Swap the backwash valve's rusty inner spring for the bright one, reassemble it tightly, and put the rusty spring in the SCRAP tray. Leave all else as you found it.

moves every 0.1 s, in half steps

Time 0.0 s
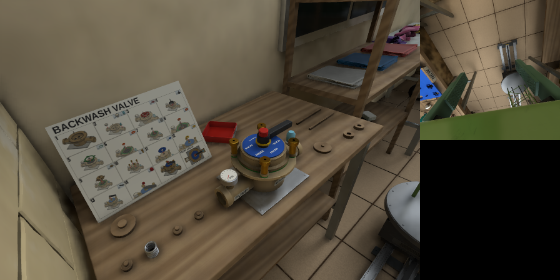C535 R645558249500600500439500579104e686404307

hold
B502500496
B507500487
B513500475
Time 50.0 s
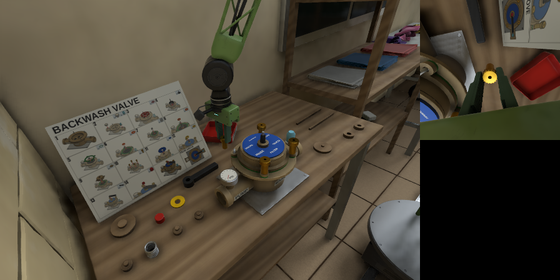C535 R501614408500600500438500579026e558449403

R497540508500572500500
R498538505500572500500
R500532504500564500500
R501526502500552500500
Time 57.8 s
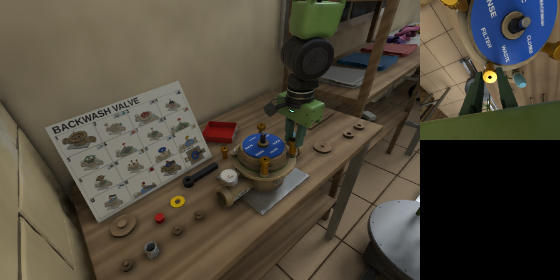C535 R550600378500600500444500583025e573423380

R500498500500420500500
R500498500500420500500
R500498500500418500500
R500498500500418500500
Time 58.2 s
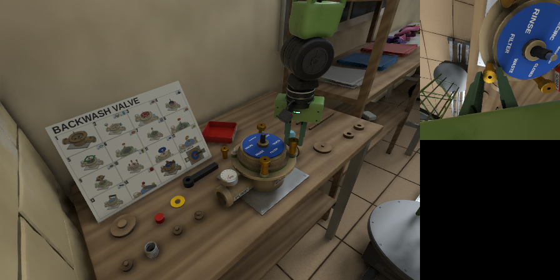C535 R550599378500600500406500535025e573423380

R500498500500418500500
R500498500500418500500
R500498500500418500500
R500498500500418500500
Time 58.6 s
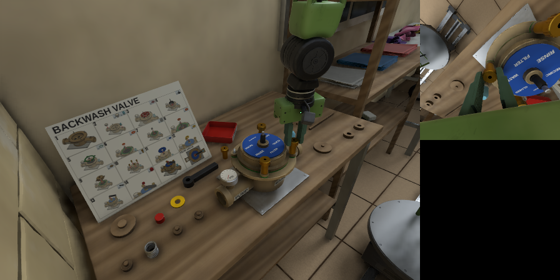C535 R550599378500600500404500474025e573423380

R500498500500418500500
R500498500500418500500
R500498500500418500500
R500498500500418500500
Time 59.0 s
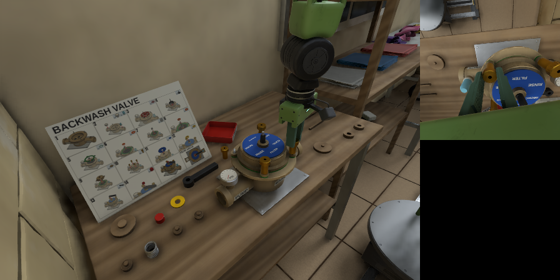C535 R550599378500600500437500422025e573423380

R500498500500418500500
R500498500500422500500
R500498500500446500500
hold
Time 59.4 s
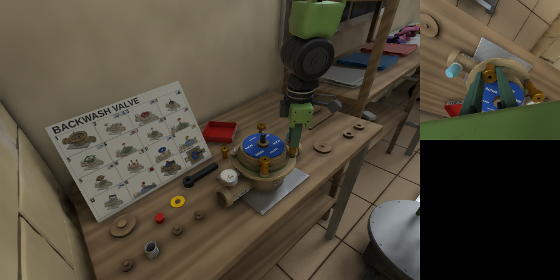C535 R550599378500600500485500401025e573423380

R500498500500496500500
hold
R500498500500502500510
R500498500500528500508
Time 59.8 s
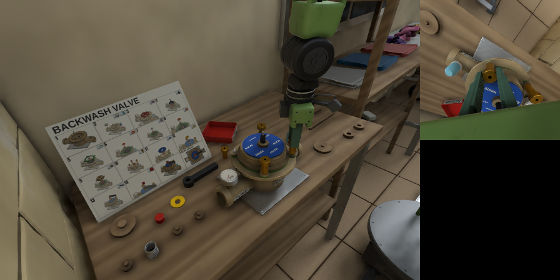C535 R550599378500600500484500401028e573423380

R500498500500560500500
R500500500500578500500
R500502500500582500500
R500500500500582500500
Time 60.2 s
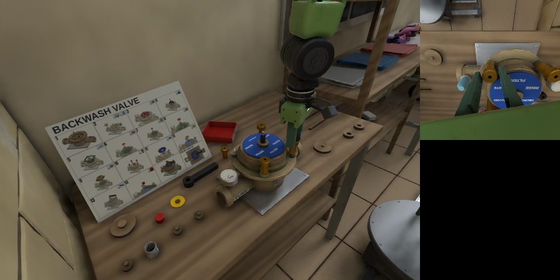C535 R550599378500600500433500426033e573423380

R500500500500582500500
R500500500500582500500
R500500500500582500500
R500500500500582500500
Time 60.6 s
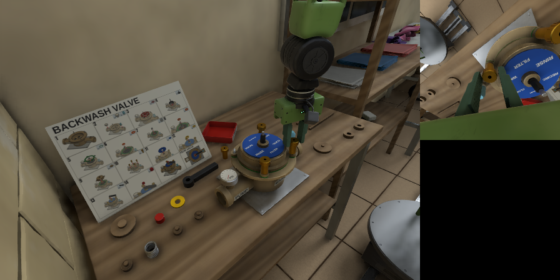C535 R550599378500600500402500479033e573423380

R502500499500582500500
R500500500500580500500
R500500500500580500500
R500500500500582500500
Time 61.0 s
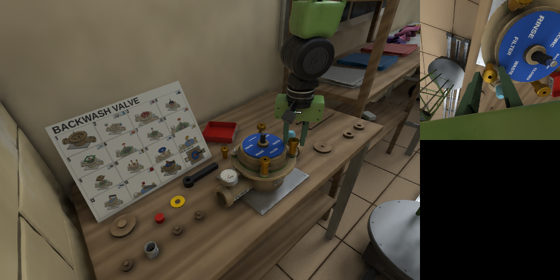C535 R550599378500600500408500540033e573423380

R500500500500582500500
R500500500500582500500
R500500500500582500500
R500500500500582500500
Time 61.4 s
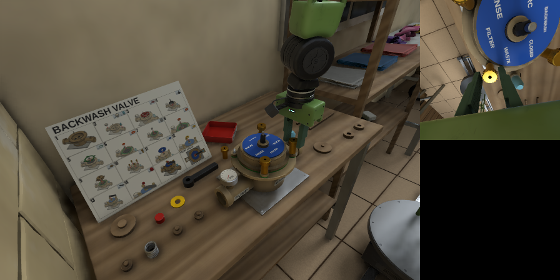C535 R550599378500600500449500586033e573423380

R500500500500582500500
R500500500500582500500
R500500500500580500500
R500500500500578500500
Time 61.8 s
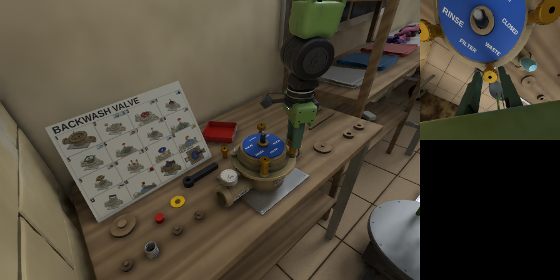C535 R550599378500600500508500600033e573423380

R500500500500578500500
R500500500500578500500
R500500500500578500500
R500500500500580500500
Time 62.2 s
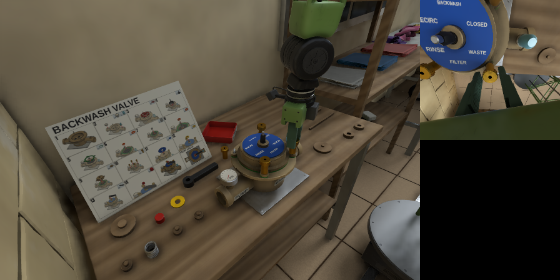C535 R550599378500600500562500578033e573423380

R500500500500580500500
R500500500500578500500
R500500500500578500500
R500500500500578500500
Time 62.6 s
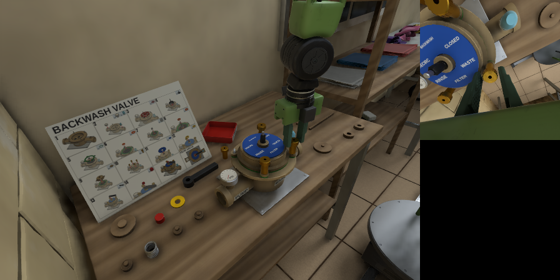C535 R550599378500600500596500529033e573423380

R500500500500578500500
R500500500500580500500
R500500500500582500500
R500500500500570500487
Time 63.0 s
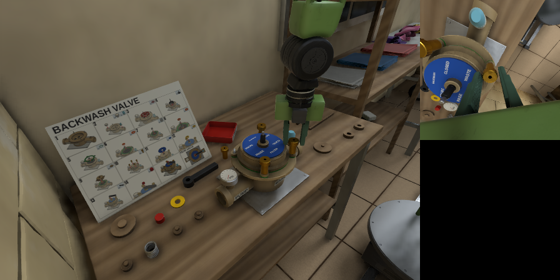C535 R550599378500600500595500470033e573423380

R500500500500512500500
R500500500500452500500
R500500500500424500500
R500500500500418500500
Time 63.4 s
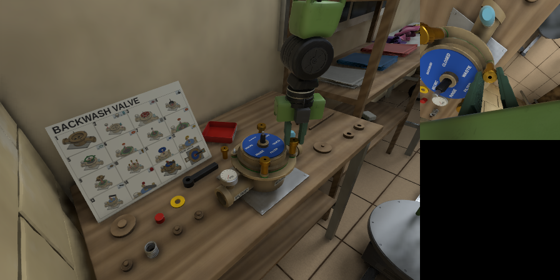C535 R550599378500600500600500504026e573423380

R500500500500420500492
R500500500500422500500
R500500500500420500500
R500500500500420500500
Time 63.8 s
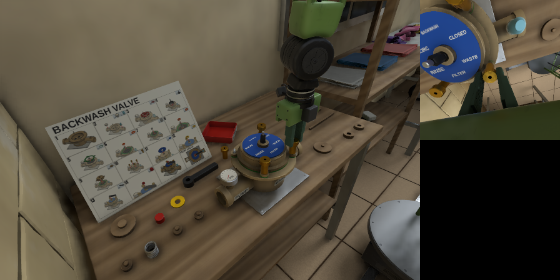C535 R550599378500600500580500560026e573423380

R500500500500422500500
R500500500500422500500
R500500500500422500500
R500500500500422500500
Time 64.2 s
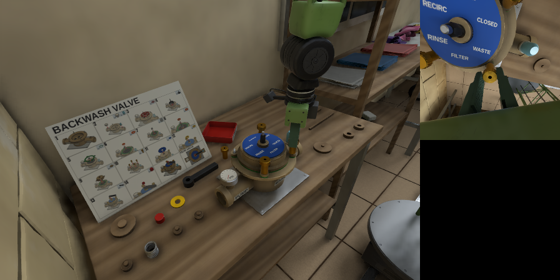C535 R550599378500600500533500594026e573423380

R500500500500420500500
R500500500500420500500
R500500500500420500500
R500500500500420500500
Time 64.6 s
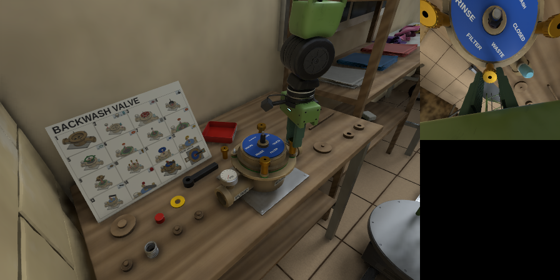C535 R550599378500600500473500596026e573423380

R500500500500418500500
R500500500500418500500
R500500500500418500500
R500500500499418498500
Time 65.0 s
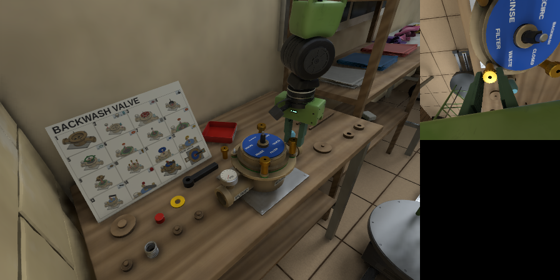C535 R550599378500600500422500563026e573423380

R500500500499418498500
R500500500500418500500
R500500500500418500500
R500500500500418500500
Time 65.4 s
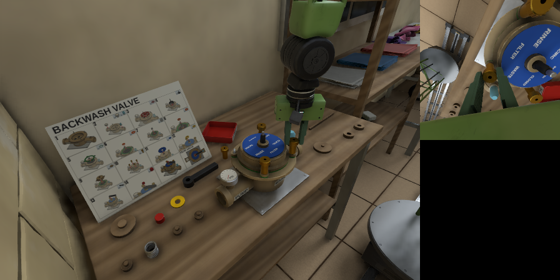C535 R550599378500600500400500506026e573423380

R500500500500418500500
R500500500500420500500
R500500500500418500500
R500500500499418498500
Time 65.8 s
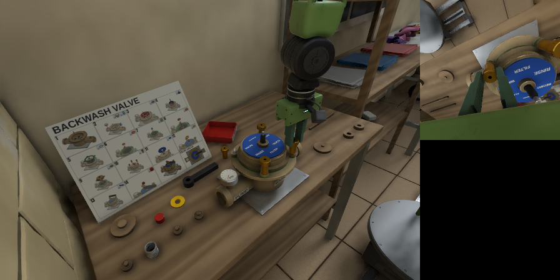C535 R550599378500600500415500447026e573423380

R500500500499418498500
R500500500500418500500
R500500500500418500500
R500500500500418500500
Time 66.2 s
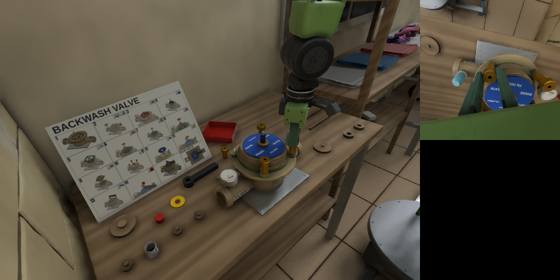C535 R550599378500600500462500407026e573423380

R500500500500428500500
R500500500500460500500
R500500500500488500500
hold
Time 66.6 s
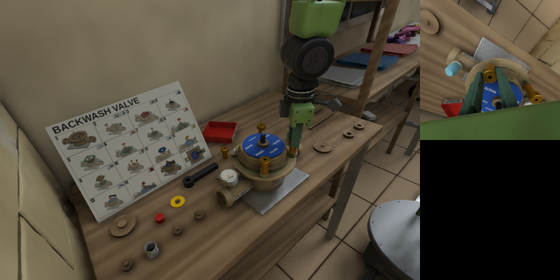C535 R550599378500600500487500401026e573423380

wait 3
R500502500
hold
hold
R500502500500534500510
R500502500500570500508
R500502500500582500500
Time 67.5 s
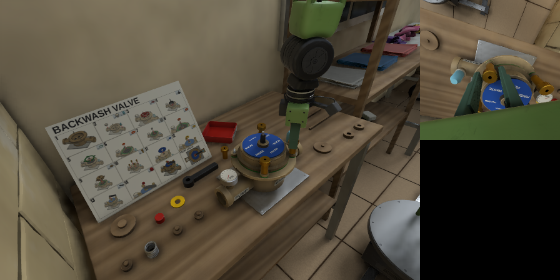C535 R550599378500600500455500411034e573423380

R500500500500582500500
R500500500500582500500
R500500500500582500500
R500500500500580500500
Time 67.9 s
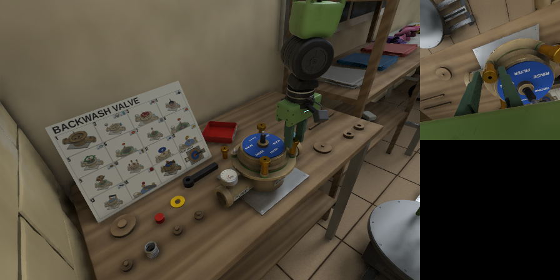C535 R550599378500600500412500453034e573423380

R500500500500580500500
R500500500500582500500
R500500500500582500500
R500500500500582500500
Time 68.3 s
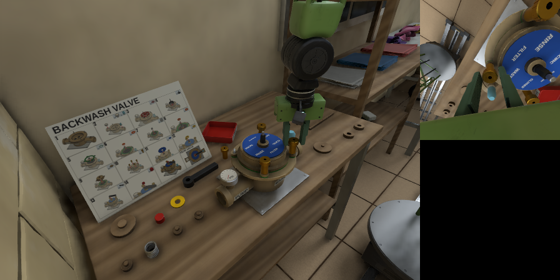C535 R550599378500600500401500513034e573423380

R500500500500582500500
R500500500500582500500
R500500500500582500500
R500500500500582500500
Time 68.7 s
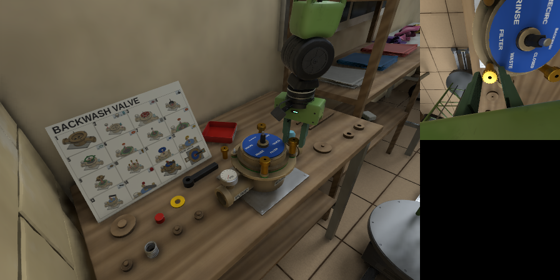C535 R550599378500600500427500569034e573423380

R500500500500580500500
R500500500499580498500
R500500500499582498500
R500500500500582500500
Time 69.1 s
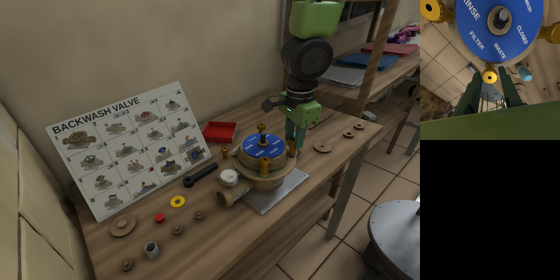C535 R550599378500600500480500598034e573423380

R500500500500580500500
R500500500500580500500
R500500500500578500500
R500500500500578500500
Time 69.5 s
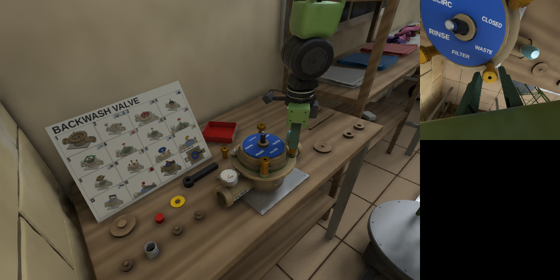C535 R550599378500600500539500592034e573423380

R500500500500580500500
R500500500500578500500
R500500500500578500500
R500500500500578500500
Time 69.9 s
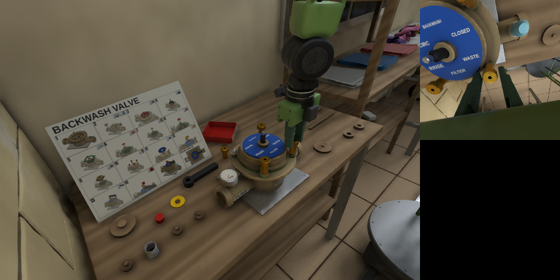C535 R550599378500600500584500554034e573423380

R500500500500580500500
R500500500500580500500
R500500500500570500487
R500500500500518500500
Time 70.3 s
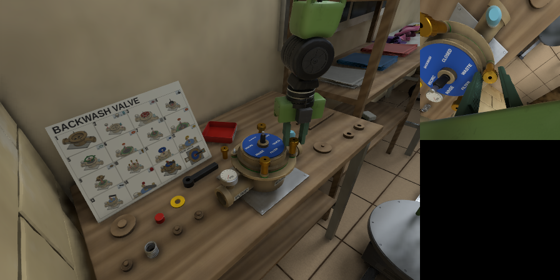C535 R550599378500600500600500505029e573423380

R500500500500458500500
R500500500500428500500
R500500500500420500500
R500500500500420500493
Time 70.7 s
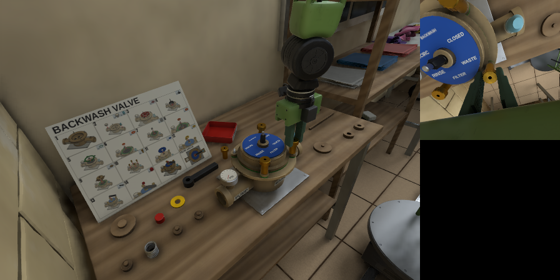C535 R550599378500600500584500555026e573423380

R500500500500420500504
R500500500500422500500
R500500500500422500500
R500500500500420500500
